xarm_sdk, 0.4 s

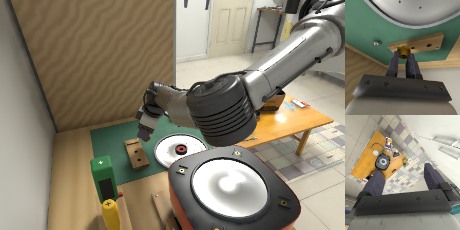R 472 -339 411, 6 7 -100, 100 6 7, 94. L 526 286 74, 38 4 -93, -11 99 0, 20. Base. Camera 257 856 558, 23 -80 -55, -96 -27 -1
right.set_servo_cartesian([472.5, -338.8, 411.1, 176.3, -3.9, 93.5])
right.set_gripper_position(850)
left.set_servo_cartesian([526.1, 285.8, 73.5, 179.8, 22.2, -174.1])
left.set_gripper_position(180)
base.move(0.0, 0.0, 0.0)

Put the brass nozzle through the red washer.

left.set_servo_cartesian([435.9, 273.9, 70.3, 179.8, 21.9, -174.2])
left.set_gripper_position(109)
base.move(-0.2, -0.1, 0.0)
